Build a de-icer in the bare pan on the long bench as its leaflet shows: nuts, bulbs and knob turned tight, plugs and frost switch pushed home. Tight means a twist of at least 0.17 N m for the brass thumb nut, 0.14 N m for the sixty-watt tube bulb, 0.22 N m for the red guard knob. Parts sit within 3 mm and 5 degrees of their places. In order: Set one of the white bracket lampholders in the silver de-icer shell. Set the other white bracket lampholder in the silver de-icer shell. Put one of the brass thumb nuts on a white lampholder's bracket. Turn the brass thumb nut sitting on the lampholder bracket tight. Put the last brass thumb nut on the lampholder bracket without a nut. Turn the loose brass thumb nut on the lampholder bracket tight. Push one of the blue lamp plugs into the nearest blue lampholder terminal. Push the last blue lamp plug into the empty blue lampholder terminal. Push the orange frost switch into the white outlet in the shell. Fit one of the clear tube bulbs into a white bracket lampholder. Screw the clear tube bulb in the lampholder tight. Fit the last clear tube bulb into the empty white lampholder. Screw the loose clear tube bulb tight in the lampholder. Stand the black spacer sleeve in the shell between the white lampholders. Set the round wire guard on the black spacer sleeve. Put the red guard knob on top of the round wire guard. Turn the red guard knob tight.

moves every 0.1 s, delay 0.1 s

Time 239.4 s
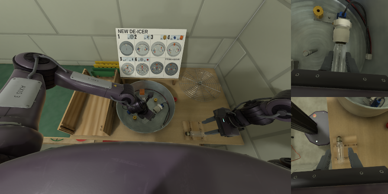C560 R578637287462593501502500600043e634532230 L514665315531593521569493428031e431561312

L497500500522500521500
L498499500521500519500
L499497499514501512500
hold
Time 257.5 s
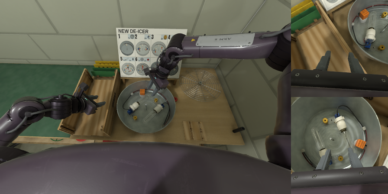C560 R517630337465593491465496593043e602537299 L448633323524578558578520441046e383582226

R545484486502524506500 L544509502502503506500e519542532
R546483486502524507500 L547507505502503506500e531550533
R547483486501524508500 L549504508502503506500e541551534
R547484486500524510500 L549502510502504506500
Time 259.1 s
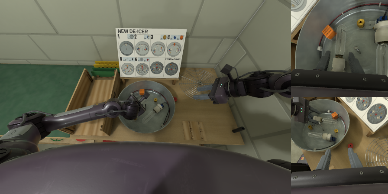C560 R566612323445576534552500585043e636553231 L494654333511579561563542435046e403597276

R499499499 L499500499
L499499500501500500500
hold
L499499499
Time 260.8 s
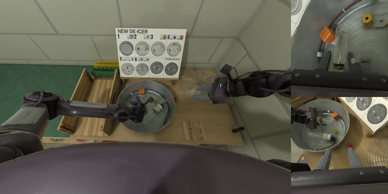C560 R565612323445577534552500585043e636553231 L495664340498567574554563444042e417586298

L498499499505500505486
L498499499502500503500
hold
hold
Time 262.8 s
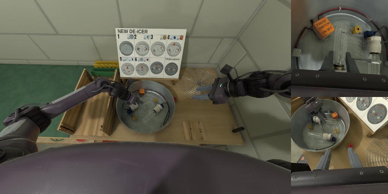C560 R565613323445576534552500585043e636553231 L496664339557581513565465432031e403594280

hold
L498499499500500500500
hold
L500500499501500501500
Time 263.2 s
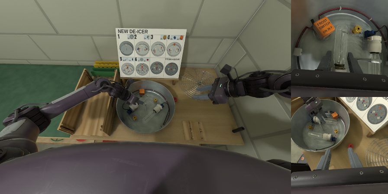C560 R565612323445576534552500585043e636553231 L496664339557581513565466432041e403594280

L500500500510500510500
L499500501521500520500
L499500500527500524500
L499499500527500525500
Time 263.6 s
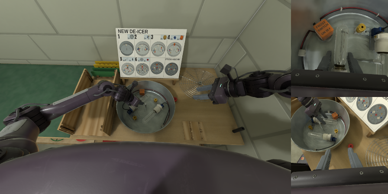C560 R565613323445576534552500585043e636553231 L496665340536586535569501427041e403594280

L499499500525500524500
L499498501523500521500
L498498500521499520500
L498499499520499519500
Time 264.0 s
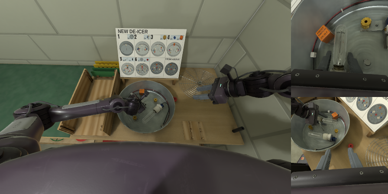C560 R565612323445576534552500585043e636553232 L496664340507576564560548436041e408592287

L498500500519500518500
L497499501515500513487
L498499499507500506500
L498499498
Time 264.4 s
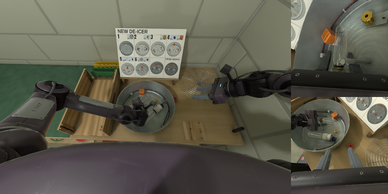C560 R565613323445576534552500585043e635553231 L495664340494561579549571449041e421583301

hold
hold
hold
L499501498495500495500
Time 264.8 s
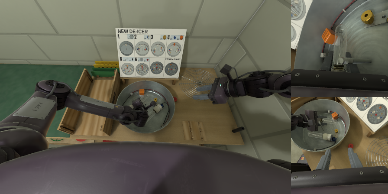C560 R565612323445576534552500585043e636553232 L495664341494561579549571449031e421584301

L500501498487500487500
L500501498482500482500e463527458
L500501498481500481500
L500501498481500482500e483518469
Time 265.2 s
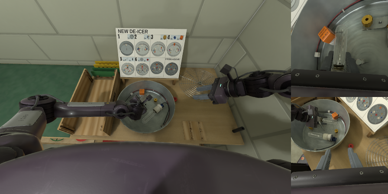C560 R565612323445576534552500585043e636553232 L496664340511578562563543435031e407593285

L500501498480500481500
L500500498479500480500
L500500498479500480500
L500500497479500480500
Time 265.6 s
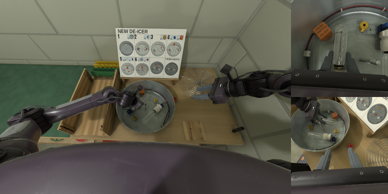C560 R565612323445576534552500585043e636553232 L496664340536586535569500428031e403595279

L500500497479500480500
L499499498482500483500
L499499498490500491500
L499499499497500498500
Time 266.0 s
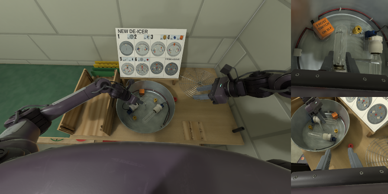C560 R565612323445576534552500585043e636553231 L496664339557581514565466432031e403595279

hold
hold
L499499499500500500510
hold
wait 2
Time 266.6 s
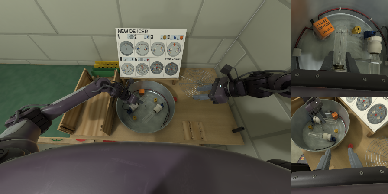C560 R565612323445576534552500585043e636553231 L496664339557581513565466432031e403595279

hold
hold
L499500499504500503500
L499501500514500513500
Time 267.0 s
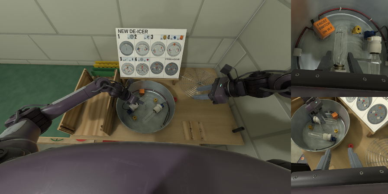C560 R565612323445576534552500585043e636553231 L496664339556582514565467432041e403595279

L498501500523500522500
L498499501526500525500
L498499501526500524500
R499499499 L499498501524500522500
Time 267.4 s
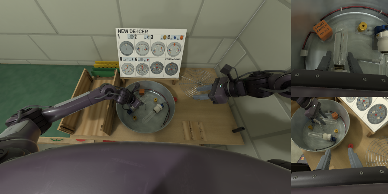C560 R565612323445576534552500585043e636553232 L496665340529586542568512428041e404596280

L498498500521500520500
L498499500520500518500
L498499500519499517500
L498499500518499517500
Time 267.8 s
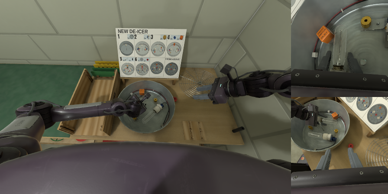C560 R565612323445576534552500585043e636553232 L496664340505573568558553439041e412589292

L497499500514500513487
L497499499507500506500
hold
hold
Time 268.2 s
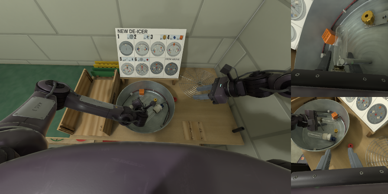C560 R565613323445576534552500585043e635553231 L495664341494561579549571449041e420583301

hold
hold
L500500498495500496500
L501501498486500488500e466520469
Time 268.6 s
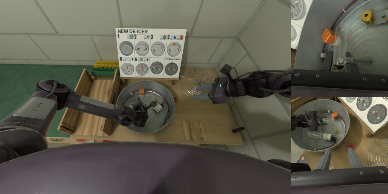C560 R565612323445576534552500585043e636553232 L495664340494562578549570448031e418585299

L501501498481500481500e462524459
L500501498480500479500e471521462
L500501498480500480500
L500501498479501480500
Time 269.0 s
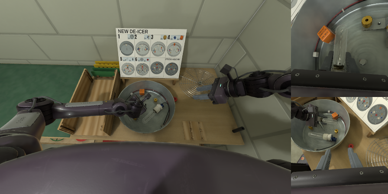C560 R565612323445576534552500585043e636553232 L496664340514580558565537433031e406594283

L500500498478500480500
L500500498479500480500
L500500497479500480500
L500500497479500480500
